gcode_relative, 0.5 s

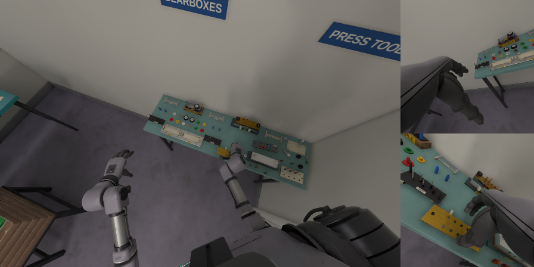R 338 -281 58, 0 1 -100, 76 -65 0, 59, tips 15 10 124, 24 84 126, 5 84 126, -11 41 66, -27 38 59. L 436 276 232, 21 -9 -97, -94 24 -23, 96, tips 15 12 123, 26 -105 124, 5 -106 125, -16 -106 122, -40 -102 103. Base. Camera 213 -19 933, 34 -12 -93, -35 -94 0

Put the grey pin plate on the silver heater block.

T1 G91 G1 X-13.2 Y-107.1 Z22.6 A-0.2 B0.0 C2.4 S64.0
T1 M100 (thumb) 0.0 -1.0 0.0
T1 M100 (index) 0.0 1.0 0.0
T1 M100 (middle) 0.0 1.3 0.0
